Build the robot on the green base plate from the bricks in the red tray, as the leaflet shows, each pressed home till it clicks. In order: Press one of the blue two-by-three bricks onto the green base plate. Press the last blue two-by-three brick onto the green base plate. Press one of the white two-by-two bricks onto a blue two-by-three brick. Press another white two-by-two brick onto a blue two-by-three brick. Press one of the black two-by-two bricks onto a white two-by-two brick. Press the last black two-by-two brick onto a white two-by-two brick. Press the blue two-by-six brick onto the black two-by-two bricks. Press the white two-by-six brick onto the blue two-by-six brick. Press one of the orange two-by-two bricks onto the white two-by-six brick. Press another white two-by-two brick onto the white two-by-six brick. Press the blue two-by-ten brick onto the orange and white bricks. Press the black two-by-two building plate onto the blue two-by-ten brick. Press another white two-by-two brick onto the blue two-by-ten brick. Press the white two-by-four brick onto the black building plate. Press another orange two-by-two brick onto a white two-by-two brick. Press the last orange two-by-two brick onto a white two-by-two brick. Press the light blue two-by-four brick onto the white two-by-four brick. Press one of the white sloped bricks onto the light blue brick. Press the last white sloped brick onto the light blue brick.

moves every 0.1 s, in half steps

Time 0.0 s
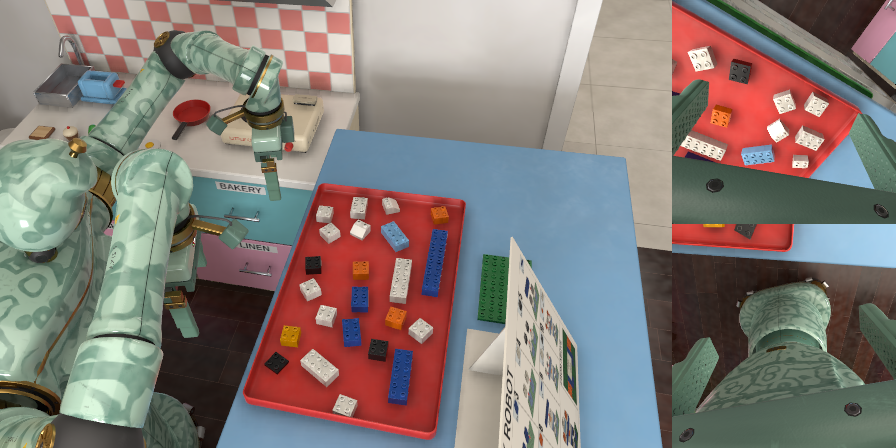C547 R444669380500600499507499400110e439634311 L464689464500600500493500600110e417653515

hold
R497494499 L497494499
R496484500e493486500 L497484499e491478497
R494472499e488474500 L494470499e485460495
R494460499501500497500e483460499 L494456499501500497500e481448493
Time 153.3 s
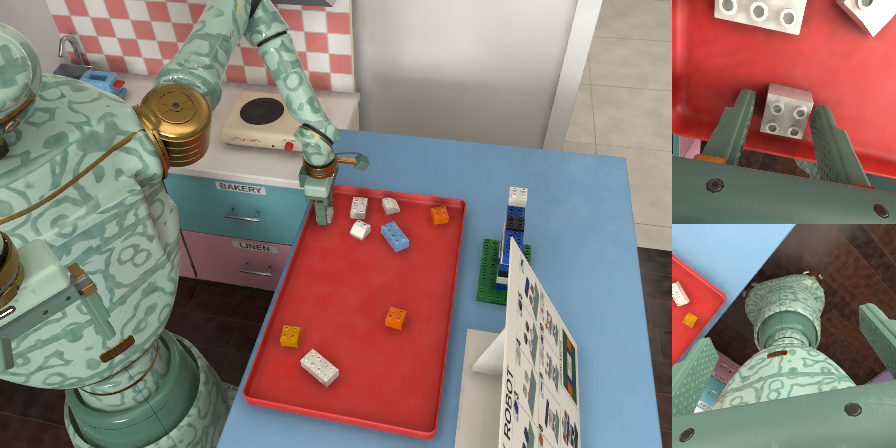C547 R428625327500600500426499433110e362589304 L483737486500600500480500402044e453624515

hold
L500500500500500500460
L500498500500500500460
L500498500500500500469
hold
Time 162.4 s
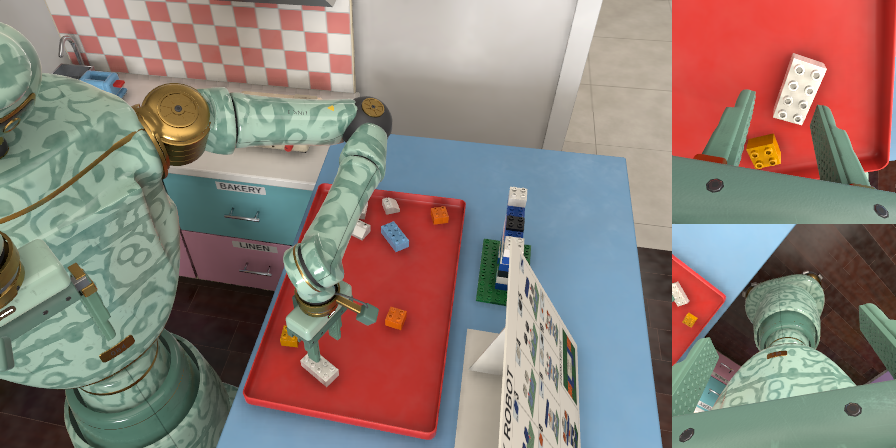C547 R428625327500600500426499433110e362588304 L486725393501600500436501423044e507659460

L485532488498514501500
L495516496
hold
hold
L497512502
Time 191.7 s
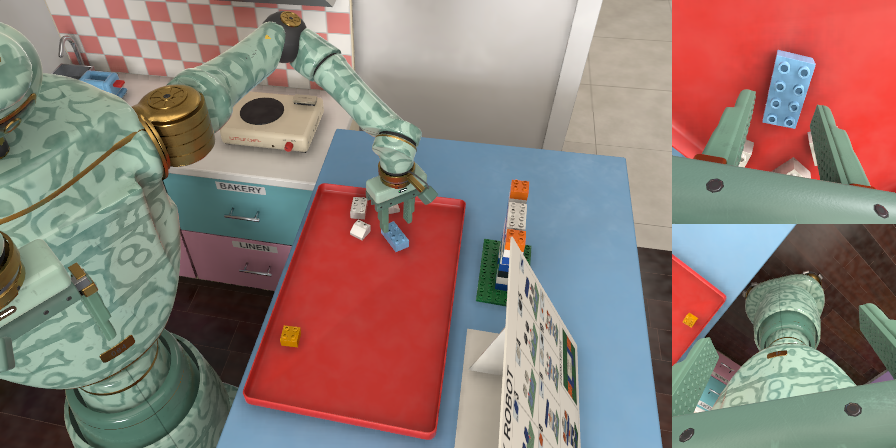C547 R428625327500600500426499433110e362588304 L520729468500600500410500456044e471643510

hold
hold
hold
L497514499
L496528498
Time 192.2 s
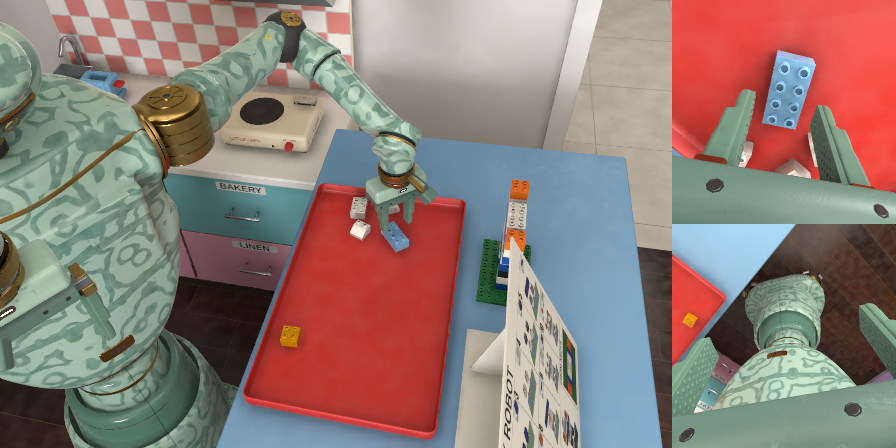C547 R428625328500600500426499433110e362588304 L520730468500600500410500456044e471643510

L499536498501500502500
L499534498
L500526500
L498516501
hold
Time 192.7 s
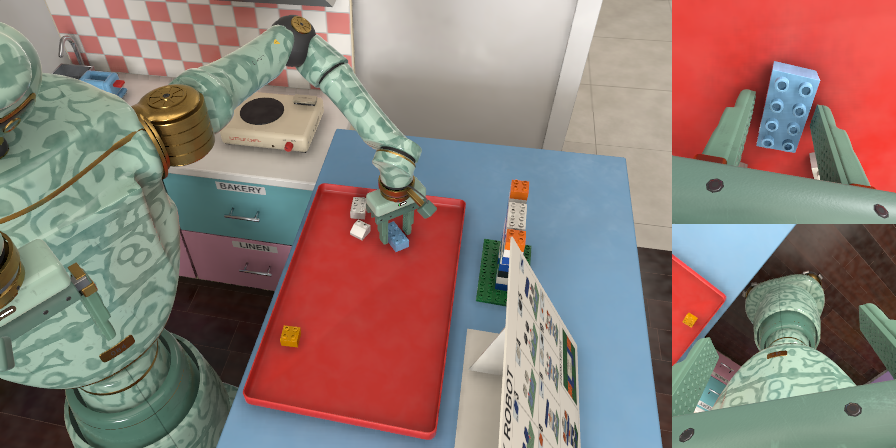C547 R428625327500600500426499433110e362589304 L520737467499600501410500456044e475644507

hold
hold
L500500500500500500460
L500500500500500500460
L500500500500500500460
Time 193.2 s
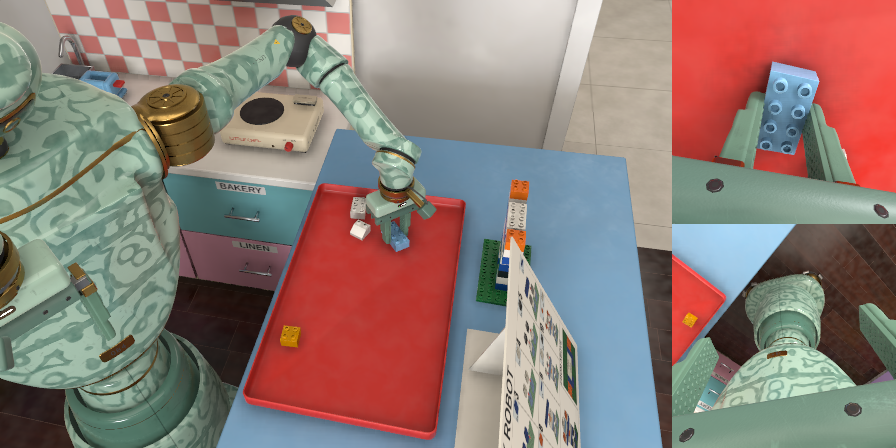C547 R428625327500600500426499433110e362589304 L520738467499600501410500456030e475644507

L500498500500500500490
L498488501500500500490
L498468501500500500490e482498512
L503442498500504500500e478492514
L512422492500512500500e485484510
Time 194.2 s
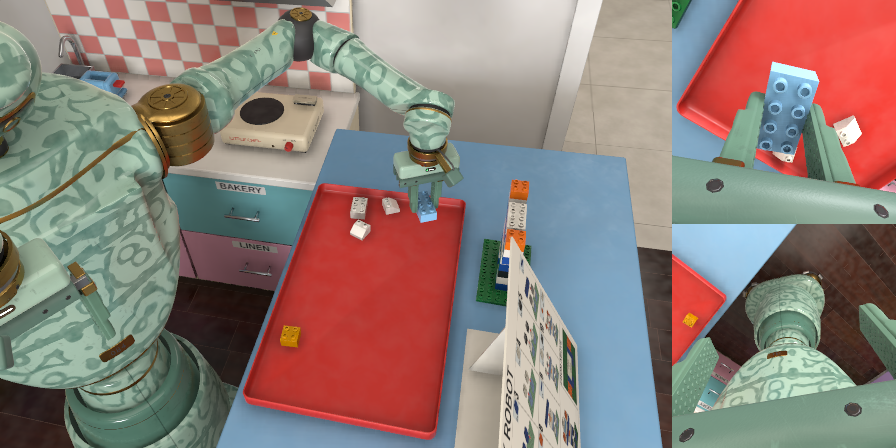C547 R428625328500600499426499433110e362588304 L535708460500600500402500482030e479640505

L577432464502532499500
L579432463502530499500
L579430463502530499500
L580436462500530500500
L585444462501532497500
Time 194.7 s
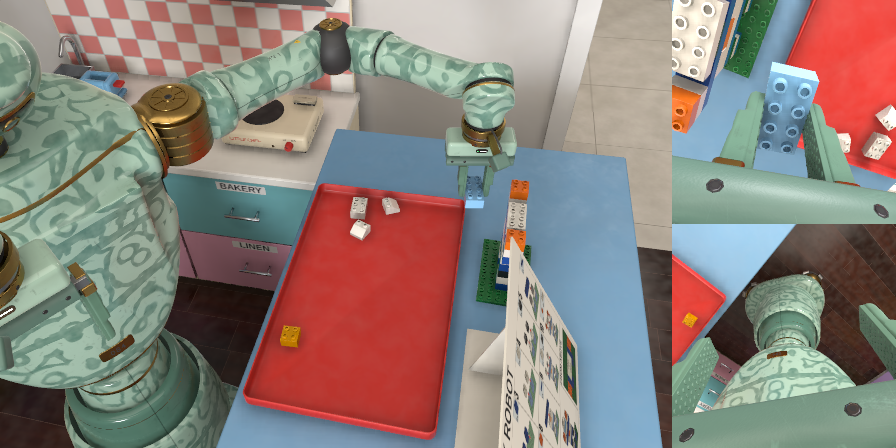C547 R428625328500600499426499433110e362588304 L556691451499600500400499509030e494639491

L587462461501530497500
L585488462501524497500
L567512471501516497500
L543528482
L520528494
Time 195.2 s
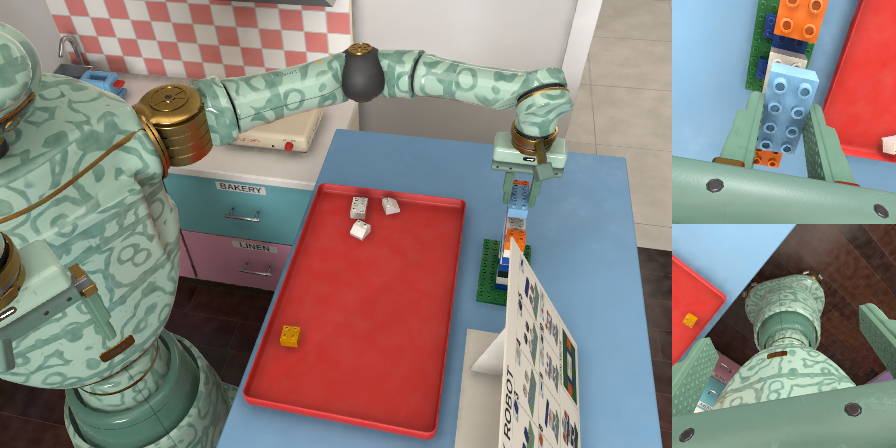C547 R428626327500600500426499433110e362588304 L573691444500600500403500524030e506640471

L504516500502500499500
L500502500
hold
hold
L498508501
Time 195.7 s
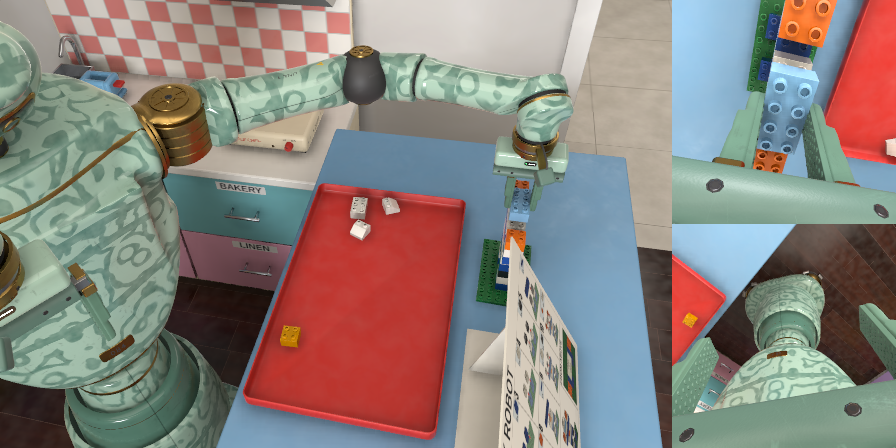C547 R428625327500600500426499433110e362588304 L573693443500600501403500525030e506640470

L498518501
L499518498
L501512497
L500504500
L499502506
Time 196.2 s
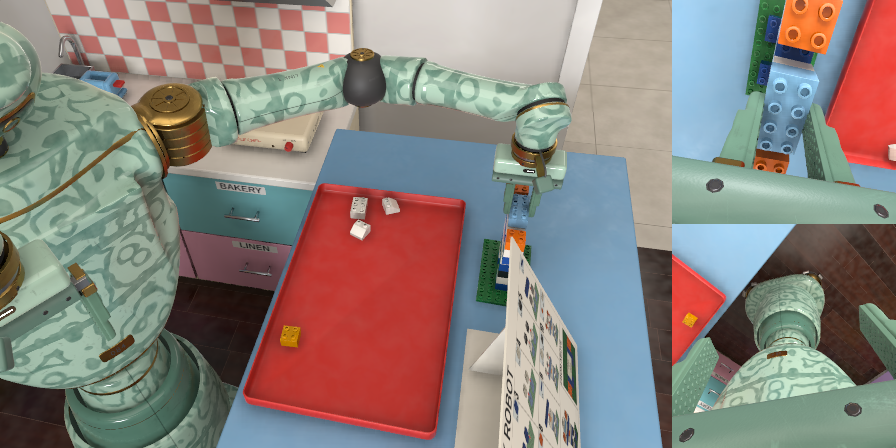C547 R428625327500600500426499433110e362588304 L573696443501600501403500525030e506641470

L498500504
L497502499
hold
L500502500
L501510502
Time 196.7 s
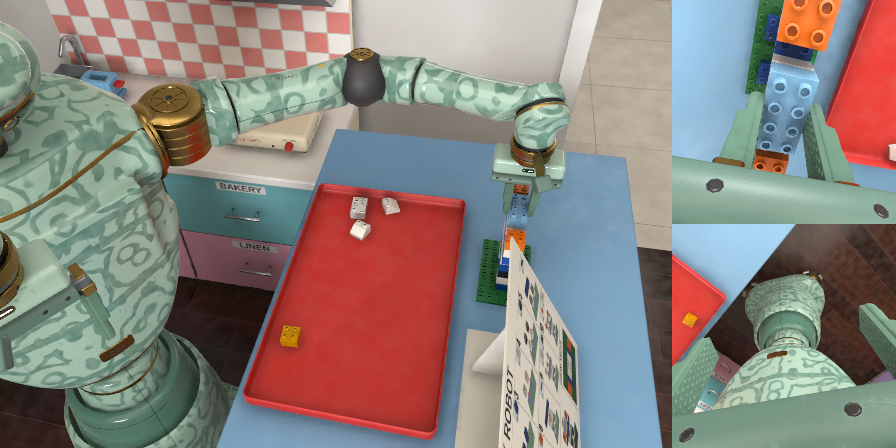C547 R428625327500600500426499433110e362588304 L573696443501600501403500525030e506641470

L500518500
L500526500
L500532500
L500528500
L501526502
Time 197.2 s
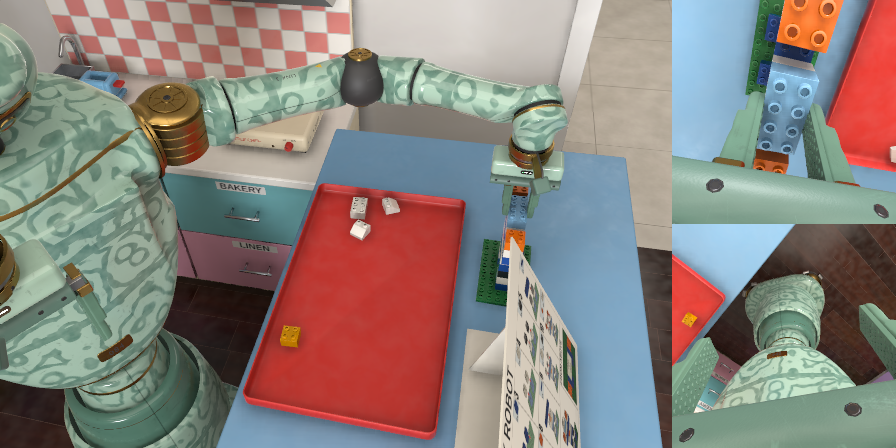C547 R427625327500600500426500433110e362588304 L573697443502600501403501525030e506642470

L501514502
L501504502
L501500502
L500500500
hold
hold
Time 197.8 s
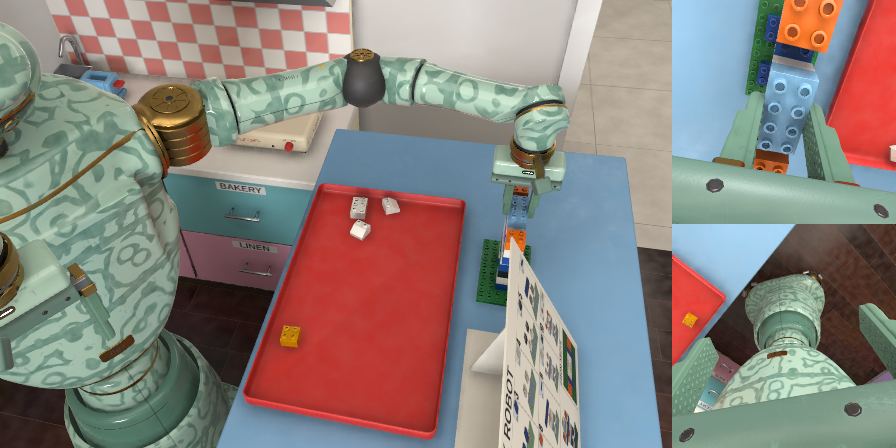C547 R428625327500600500426499433110e362588304 L573697443501600501403500525030e506642470

L500500500500500500514
hold
hold
hold
L498496501
L497478502
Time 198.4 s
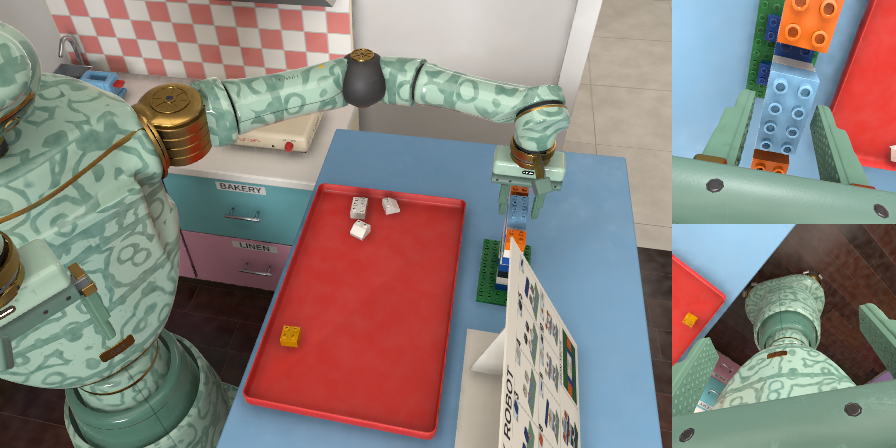C547 R428625327500600500426499433110e362588304 L573697443501600501403500525044e506642470

L491458504
L470446512500504500500
L446452523500510500500
L423480536500512500500
L412514540498512501500
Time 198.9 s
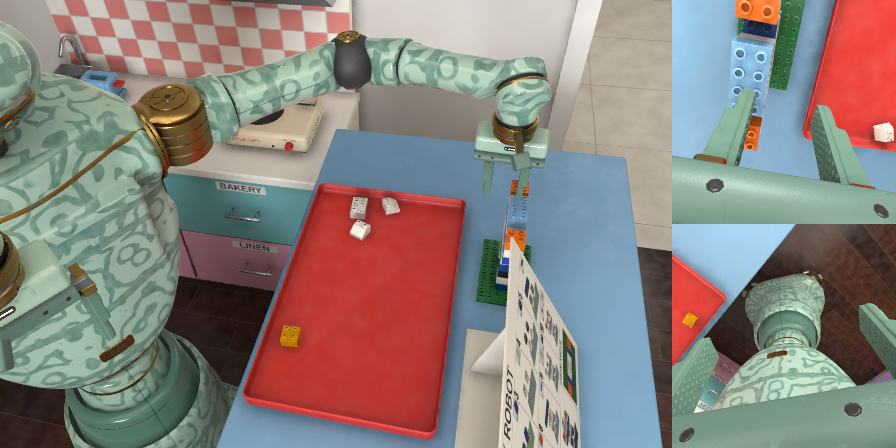C547 R428625327500600500426499433110e362588304 L566687446501600501404501529044e500639482

L406538542499514503500
Re500500500 L406550539499514503500e435502576
L408554538499514503500
L408556538498514501500
L409556540499514503500
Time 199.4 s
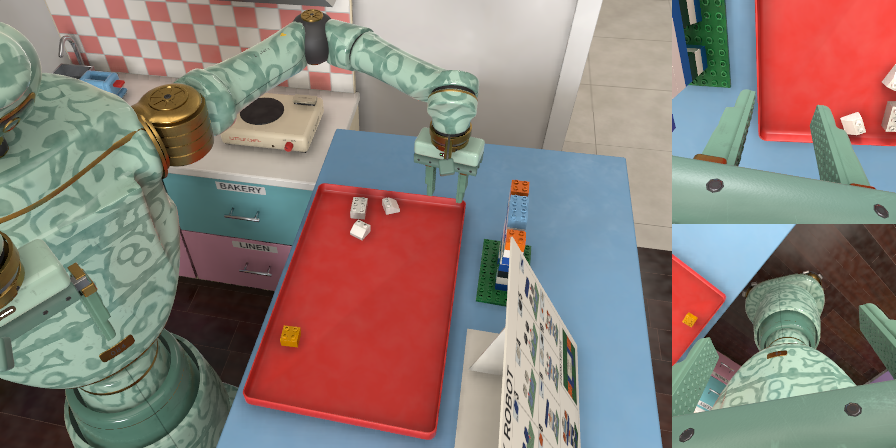C547 R428625327500600500426499433110e362588304 L540699457501600500409501541044e483639501

L409556540499514503500e428502551
L410556537501512502500e432508542
L411556536500512500500
L411556539498514501500
L414552537498514501500
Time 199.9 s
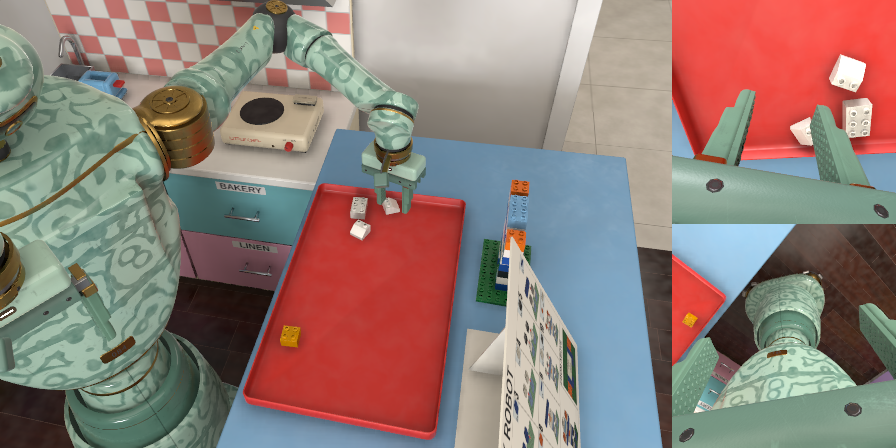C547 R428625327500600500426499433110e362589304 L517714467501600500415501552044e465639513

L422554534499512503500e441500524
L435556528501510502500e454506518
L457552518500508500500e472512508
L476542511
L491522504
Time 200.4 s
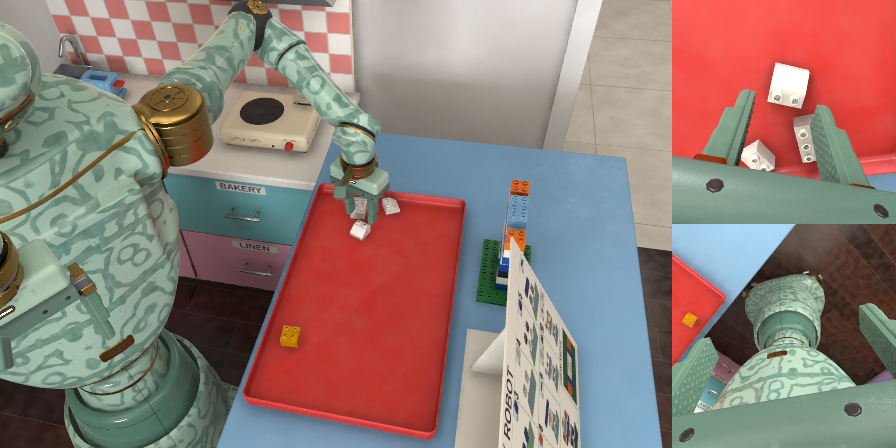C547 R428626328500600500426499433110e362589304 L502728473501600500419500559044e455640516

hold
L498500501
hold
L500502500
L499512498
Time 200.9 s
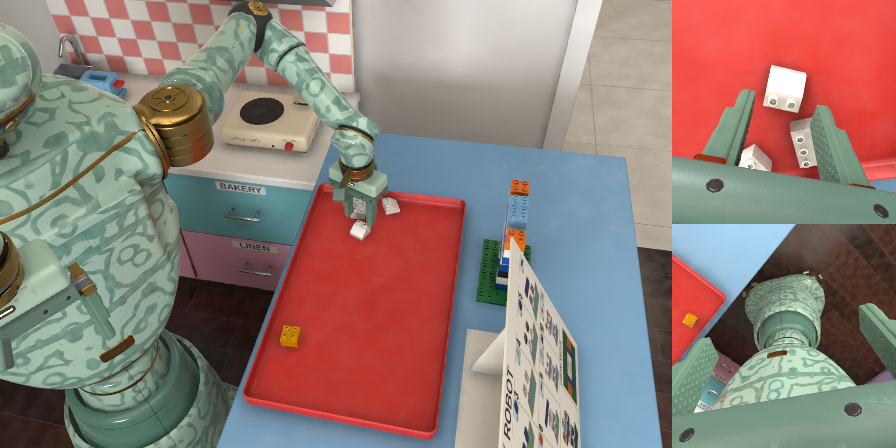C547 R428625327500600500426499433110e362589304 L502729473500600500419500559044e455641516

L498526497
L499534498
L500534500e513518494
L500524500e508512497
L500516500500500500500e506508498
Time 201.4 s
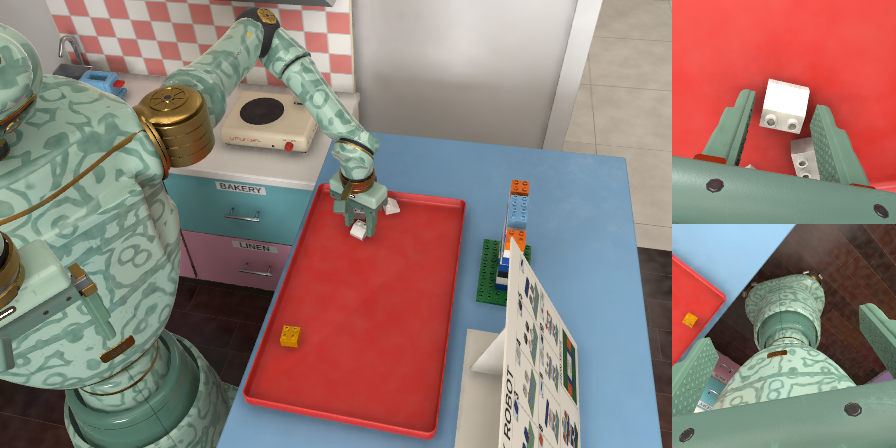C547 R428625327500600500426499433110e362589304 L502736473500600500419500559044e458644515

Le503506498
hold
hold
L499498498500500500460
L498500501500500500460
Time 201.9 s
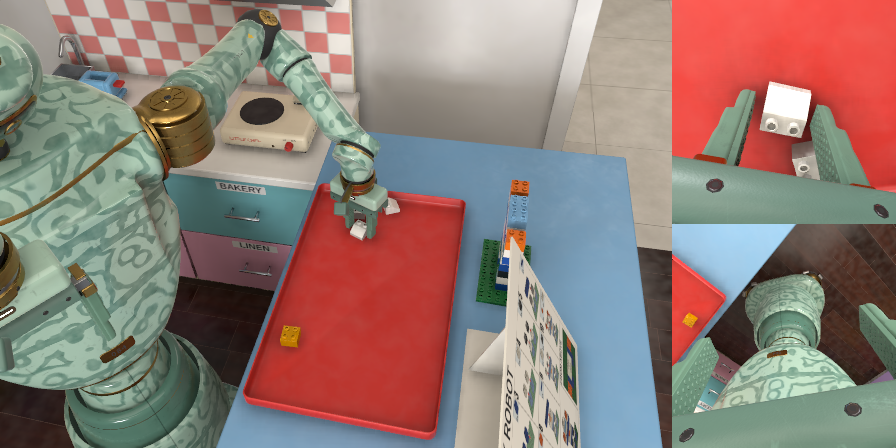C547 R428625327500600500426499433110e362589304 L502737473500600500419500559036e458644515

L498500501500500500464
hold
L500496500
L500476500
L502452499
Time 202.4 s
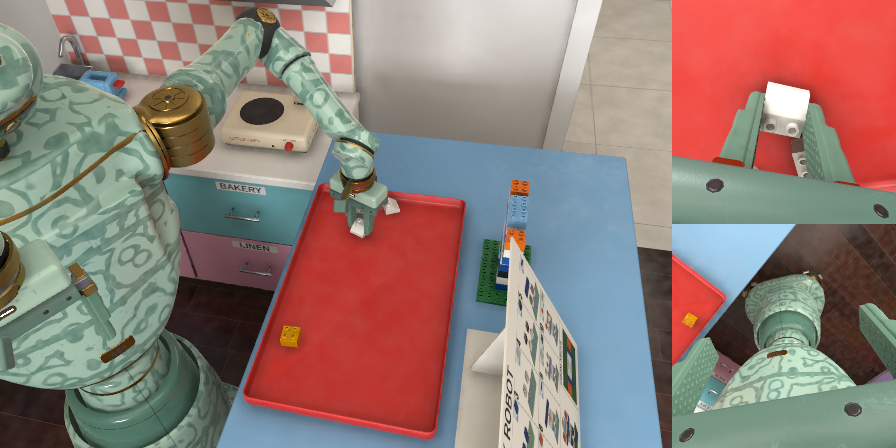C547 R428625328500600500426499433110e362589304 L502734473500600500419500559030e458643515

L510428493500496500500
L525414486500492500500e500480500
L550414475501488502500e528490492
L571422466501486502500e555498481
L585430459498486501500
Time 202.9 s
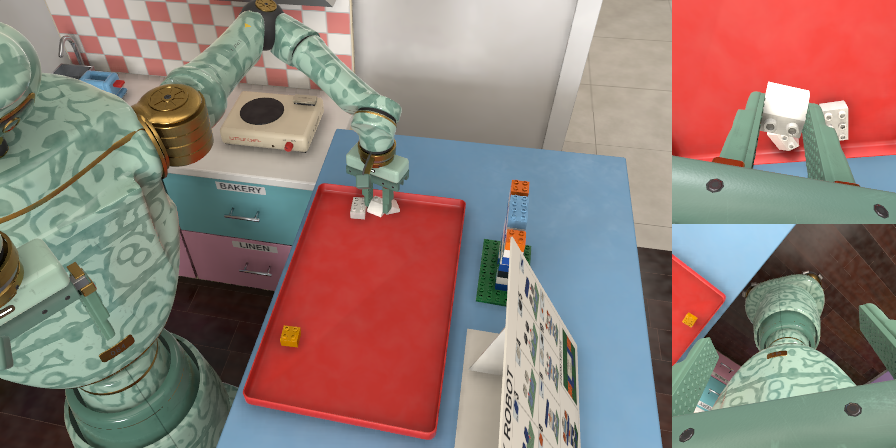C547 R428625328500600499426499433110e362588304 L514714467500600500414500552030e461639514

L590436456500486500500
L589438457500486500500
L589436454499486498500
L590438456499486498500
L589438457502486499500
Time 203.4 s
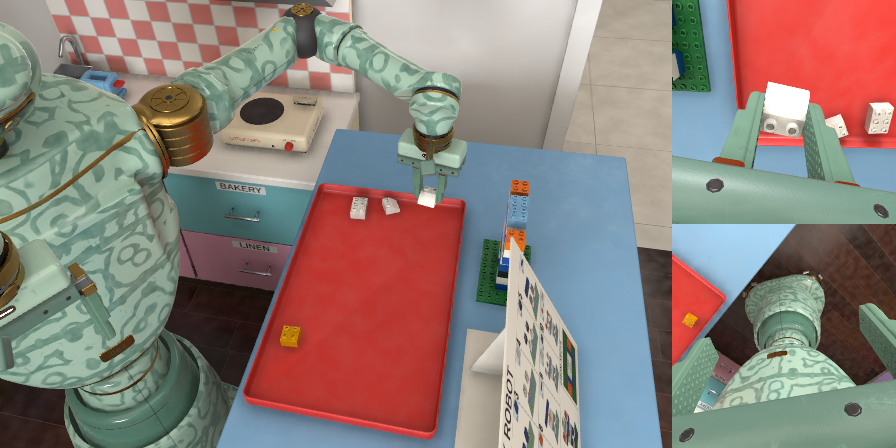C547 R428625328500600499426499433110e362588304 L537698456499600500408500540030e481638504

L589438457502486499500
L590438456501486497500
L593444456501486497500
L593452456501486497500
L593472456502488499500
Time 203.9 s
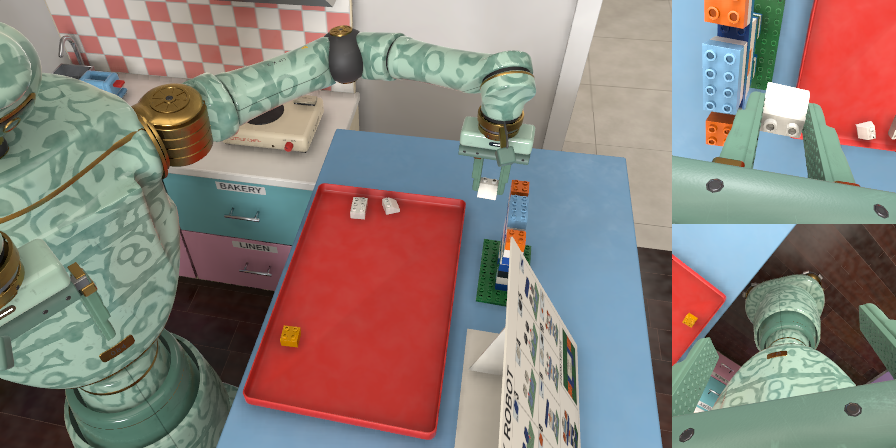C547 R428625328500600499426499433110e362588304 L561684445500600500404500528030e499639484

L584496460502490499500e554498403
L560518471e532498432
L533528485
L513524499
hold
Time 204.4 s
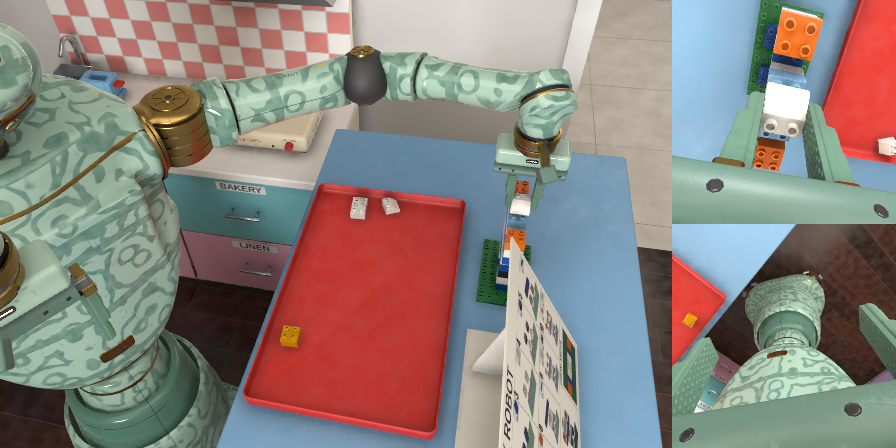C547 R428625327500600500426499433110e362589304 L572688440500600501403500525030e507639468

hold
L500498500
hold
L500500500
L498508501500498500500
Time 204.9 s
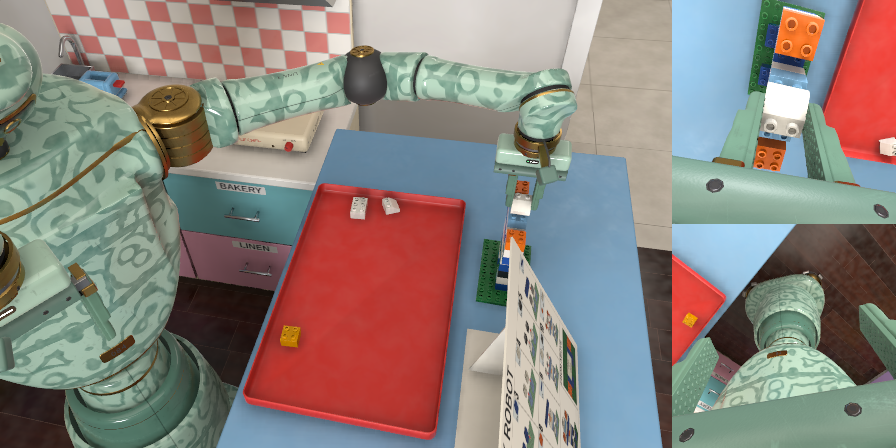C547 R428625327500600500426499433110e362589304 L572688440500600501403500525030e507640468

L498516501
L498516504
L498510504
L497504499
L500502496
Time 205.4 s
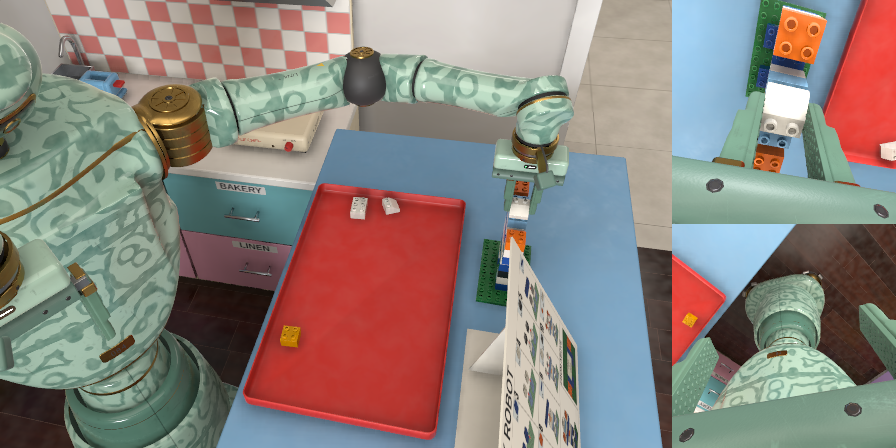C547 R428625328500600500426499433110e362589304 L572691440500600501403500524030e507641469

L501502497
L502502503
L499502503
L498504501
L497514499
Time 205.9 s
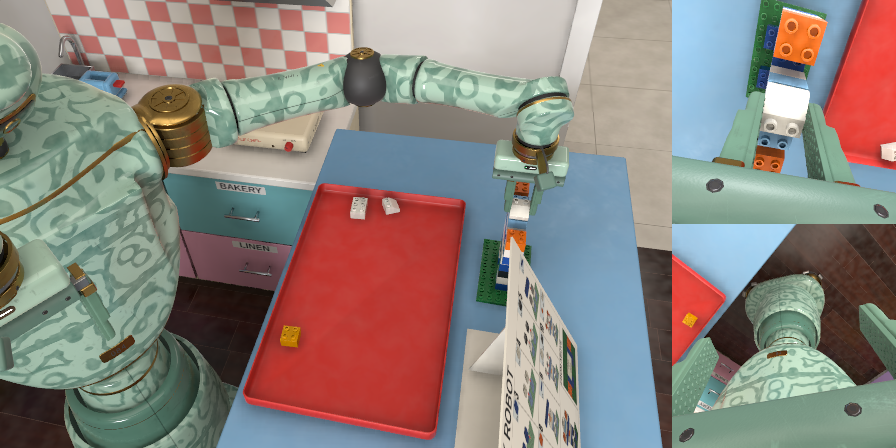C547 R428625327500600500426499433110e362589304 L572691440500600501403500524030e507641469

L498524501
L498522501
hold
L500512500
L500504500
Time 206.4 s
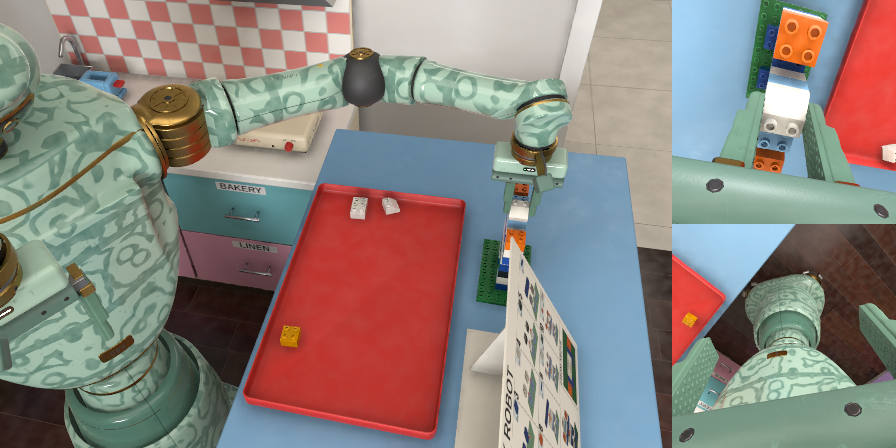C547 R428626327500600500426500433110e362589304 L572692440501600501403501524030e507641469

L500502500
hold
hold
L498502501500500500511
hold
hold
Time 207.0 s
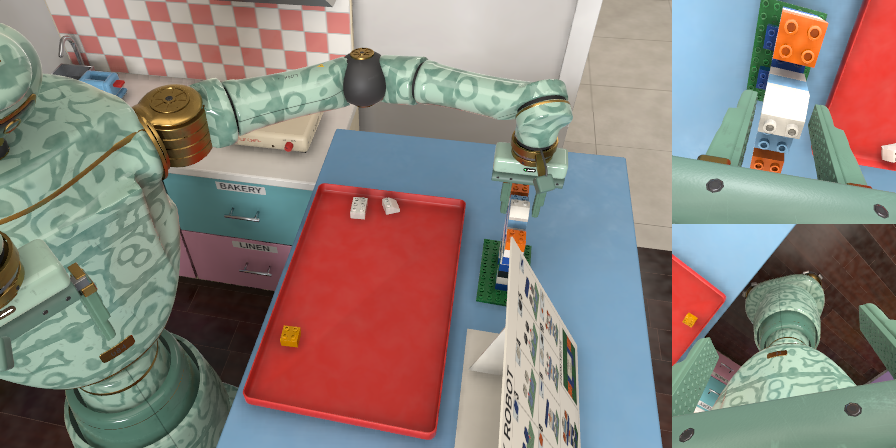C547 R428625327500600500426499433110e362589304 L572692440501600501403500524041e507641469

hold
L498488501
L495468503
L484452515500508500500
L465446534500520500500
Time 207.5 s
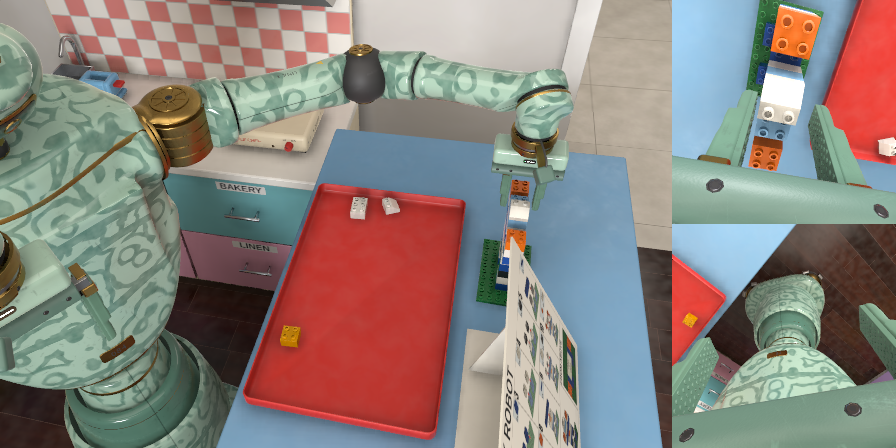C547 R428625327500600500426499433110e362589304 L572688440501600501403500525041e506639471

L447462554500532500500
L432492568500536500500
L425524572498538501500
L429544570499538503500
L433556565501538502500
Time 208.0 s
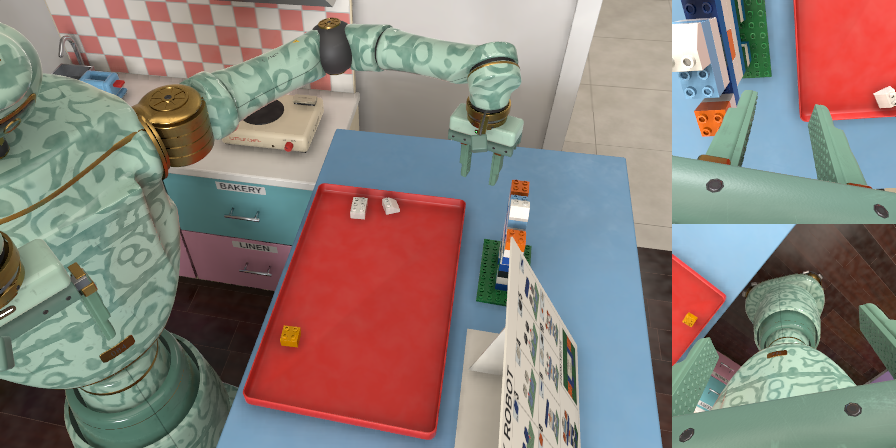C547 R428625328500600500426499433110e362589304 L556686455501600500414501551041e493638493

L433562562501538502500
L433564562498540501500
L436564563498538501500e439506549
L438564562501538502500
L438564562500538500500
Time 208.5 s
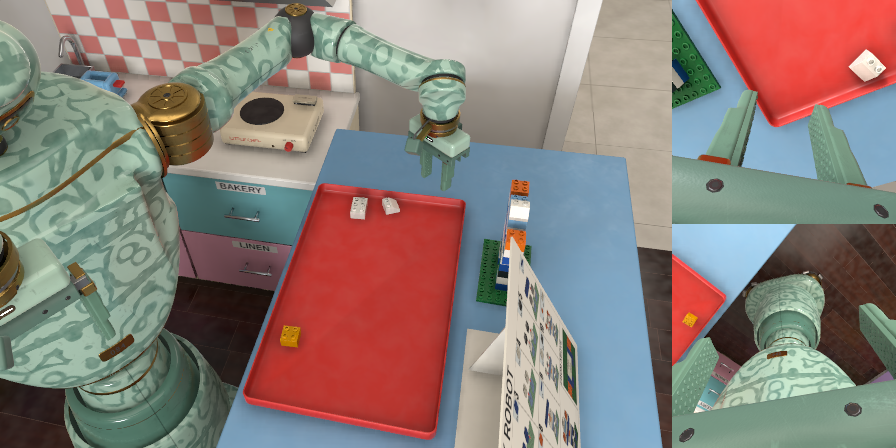C547 R428625328500600500426499433110e362588304 L538704472501600500440500580041e476639507

L436566563500538500500
L438564562500538500500e439504530
L441564557501536502500e446508523
L449562550501534502500e460508516
L460558538500526500500e473508510
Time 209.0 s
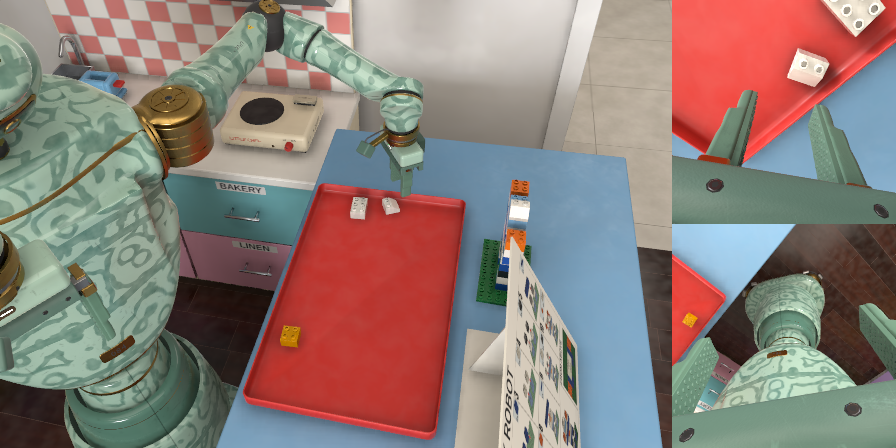C547 R428625327500600500426499433110e362589304 L523721487500600500470500595041e462640514

L476548522500516500500e491508504
L489534512500508500500e500508500
L498514504500504500500e500506500
hold
hold
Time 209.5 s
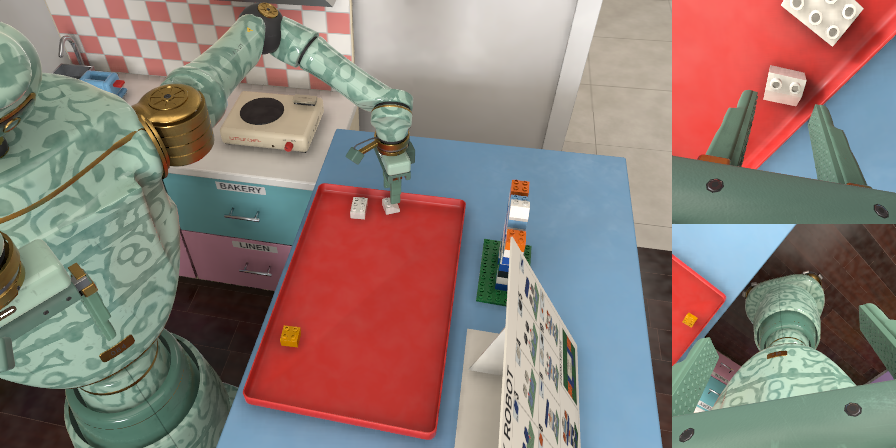C547 R428626327500600500426499433110e362589304 L519729491500600500478500597041e460641515

hold
L491508497500500500471
L484516494
L485520495
L494518499
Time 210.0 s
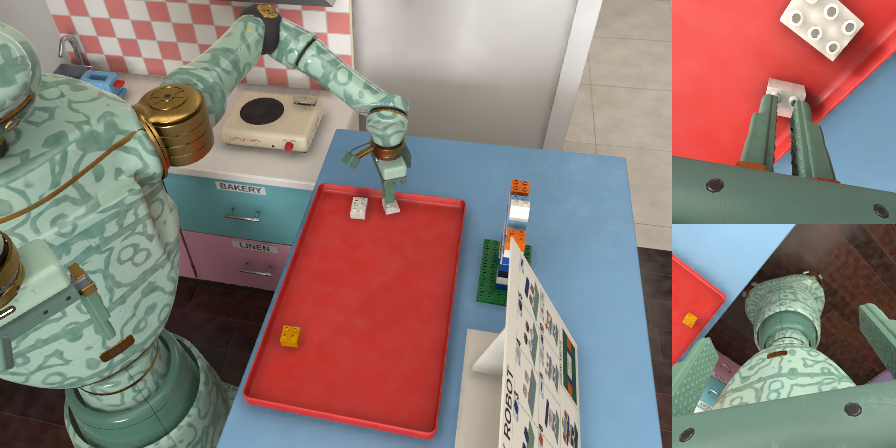C547 R428625327500600500426499433110e362588304 L517731490500600500478500597012e460642515

L500516500
L500512500
hold
hold
L498504497
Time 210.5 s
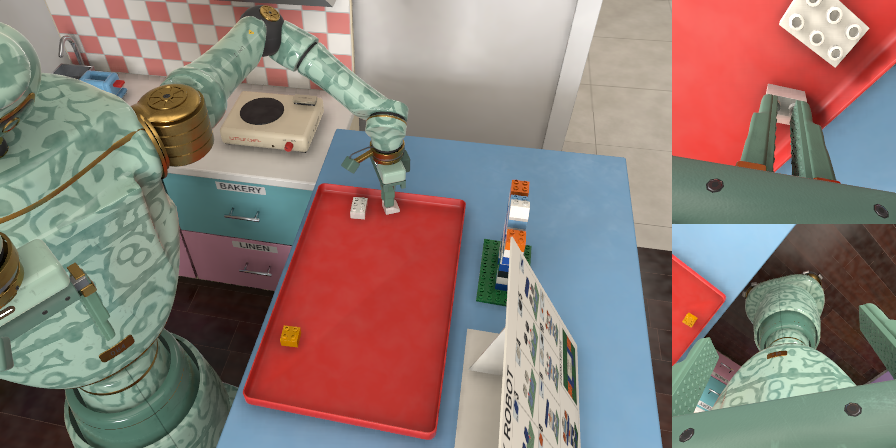C547 R428625327500600500426499433110e362588304 L517734490500600500478500597012e460642515

L498504494
L498504489
L498504489
L498504489
L499504491
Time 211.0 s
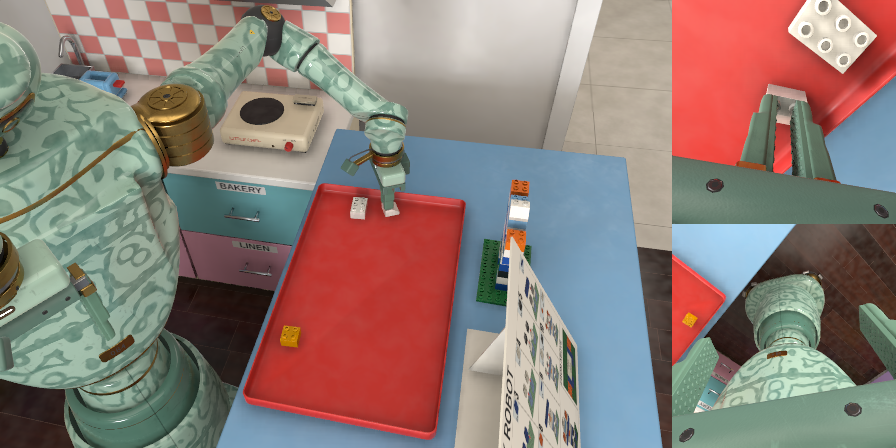C547 R428625327500600500426499433110e362588304 L517734488500600500478500597013e461642514

L498504494
L500502496
L499494498
L500482500498500501527e492502503
L507474503
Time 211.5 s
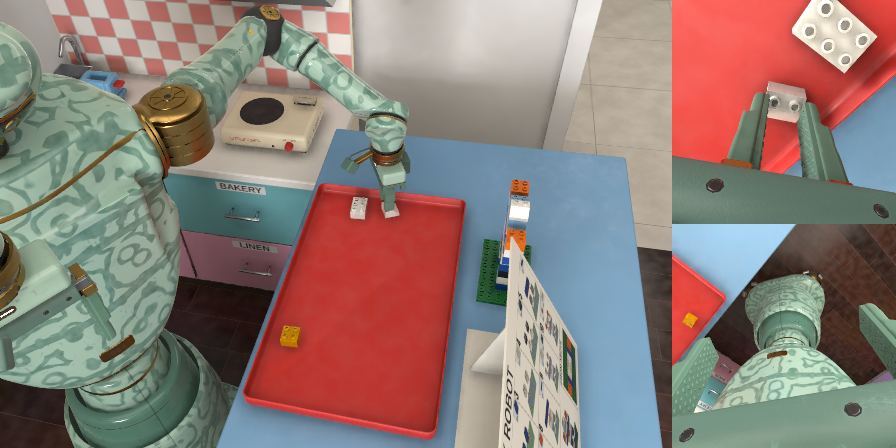C547 R428625327500600500426499433110e362588304 L517732487500600500478500597024e460642514

L512474504500500500500
L509486503
L506494501
hold
hold
hold
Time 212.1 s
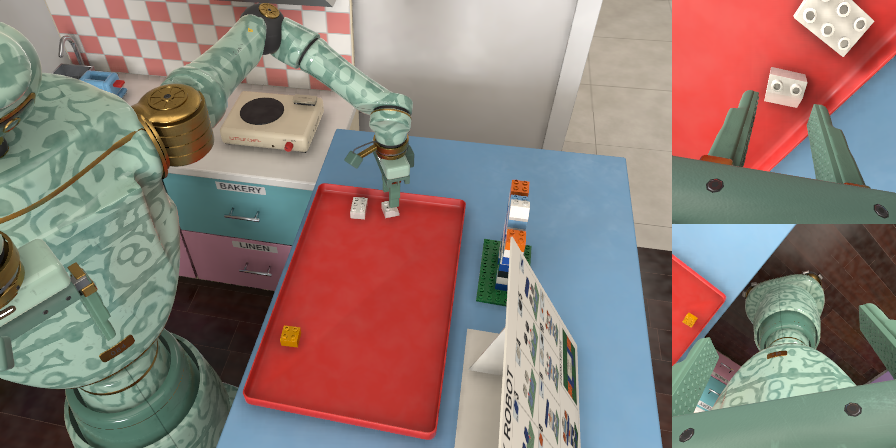C547 R428625328500600500426499433110e362588304 L519729488500600500478500597040e461641514

L498514501
L498528501
L500534500
L500532500
L499524498
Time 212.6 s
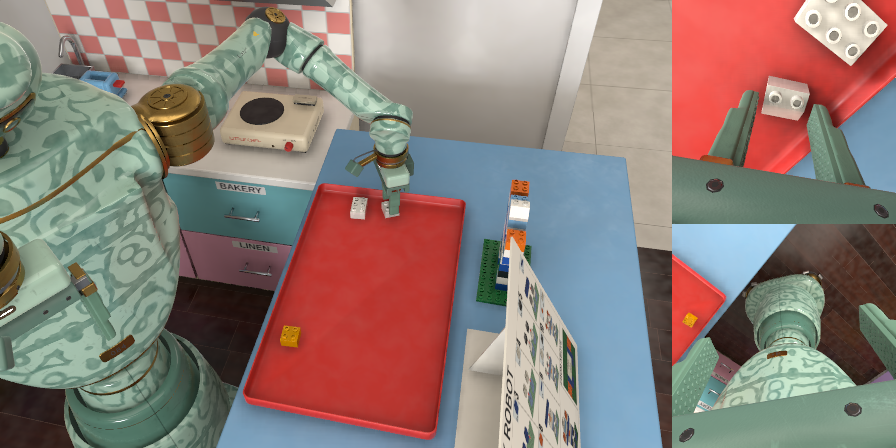C547 R428625328500600500426499433110e362588304 L519735488499600500478500597040e463643513

L499516498
L500508500e502508499
Le496510500
hold
L498498501500500500460
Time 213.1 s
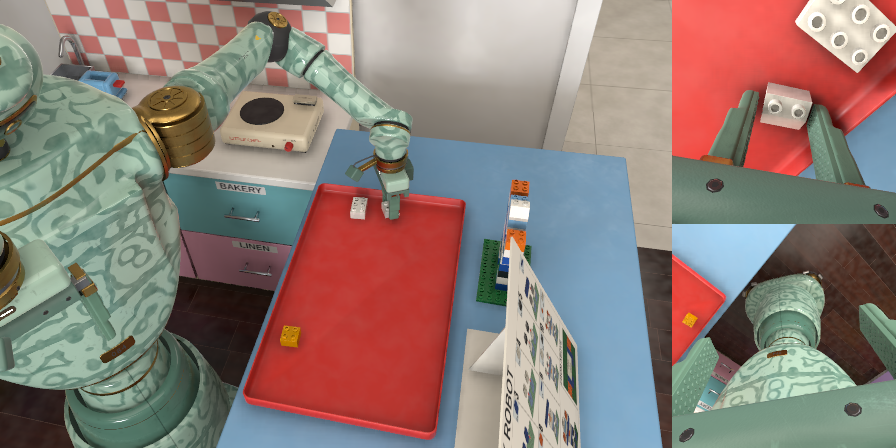C547 R428626327500600500426499433110e362589304 L519738488500600500478500597040e463645513

hold
hold
hold
L500496500
L500476500
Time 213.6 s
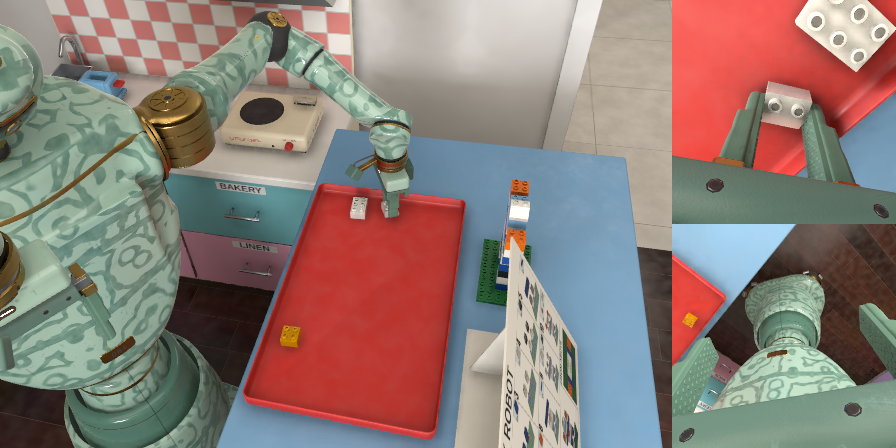C547 R428625327500600500426499433110e362589304 L519737488500600500478500597030e463645513

L501452497500498500500
L507428493500488500500
L519412485500476500500e495478503
L536410472500466500500e516486495
L553418461500462500500e538490485
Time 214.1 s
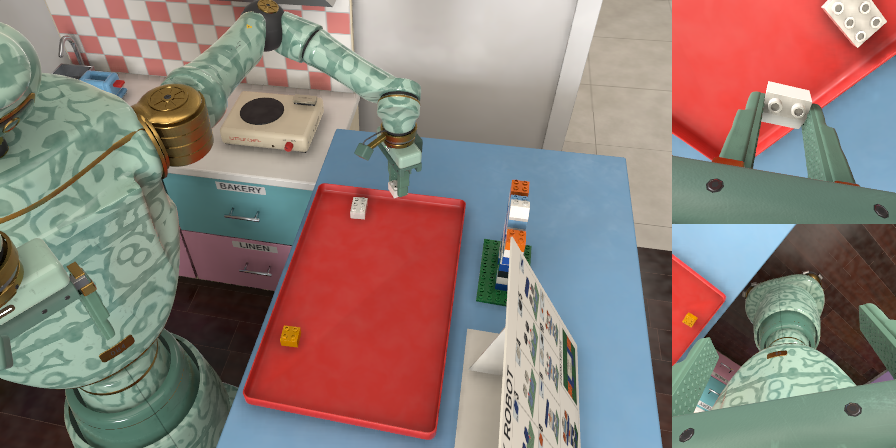C547 R428625328500600499426499433110e362588304 L523719485500600500463500593030e462639514

L565424453501460502500e556494476
L570428450500460500500e561496470
L570430450500460500500e565498465
L567432449500460500500
L569430448500460500500
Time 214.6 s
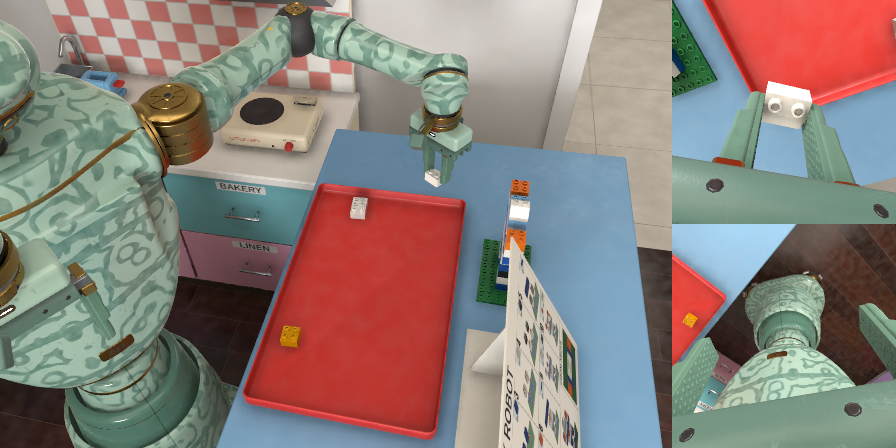C547 R428625328500600499426499433110e362588304 L542699471499600500430500572030e477638506

L570432450500460500500
L570432450499460498500
L572434449501460497500
L575442447502460499500
L578456445502460499500
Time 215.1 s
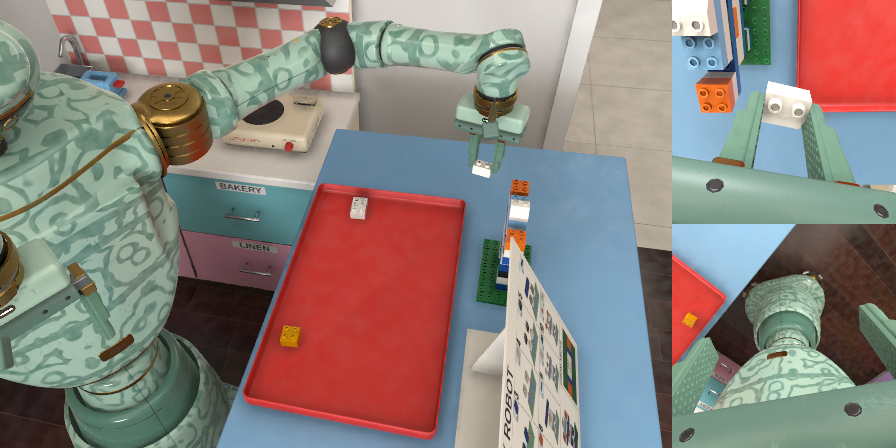C547 R428625328500600499426499433110e362588304 L559683459500600500411500545030e495638490

L579482442502464499500
L573504448501470497500
L551526465501482497500
L529534482501492497500
L509526496
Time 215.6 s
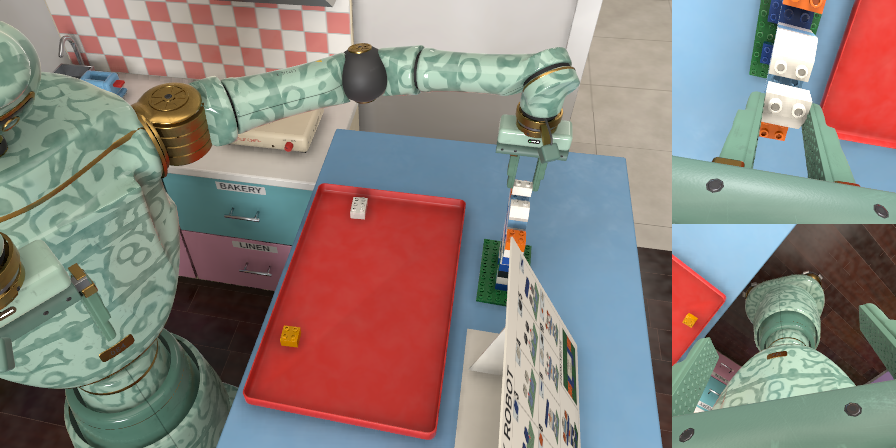C547 R428625327500600500426499433110e362588304 L574686448500600500403500524030e506639470

hold
L499500503
hold
L500500500
L500506500
L497512499
